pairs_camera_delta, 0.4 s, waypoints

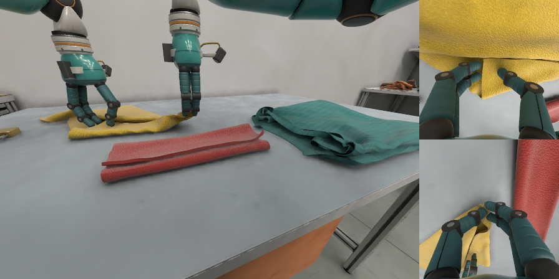R -48 -72 339, -1 90 43, 26 42 -87, 0, tips 0 -12 144, 12 1 146, -12 2 145. L -281 -49 362, 2 90 43, 99 4 -12, 28, tips 0 23 145, 12 -22 147, -12 -22 147. Base. Head -17 26. Camera 294, 0 -90 -44

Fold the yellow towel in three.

R: position x=+1 y=+0 z=+0 thumb thumb_x=+0 thumb_y=+25 thumb_z=-14 index index_x=+0 index_y=-20 index_z=-12 middle middle_x=+0 middle_y=-17 middle_z=-10 | L: position x=+2 y=+2 z=+1 grip=-11 thumb thumb_x=+0 thumb_y=-5 thumb_z=+0 index index_x=+0 index_y=+6 index_z=+0 middle middle_x=+0 middle_y=+6 middle_z=+0 | base forward=+1 left=+0 turn_left=+0.1
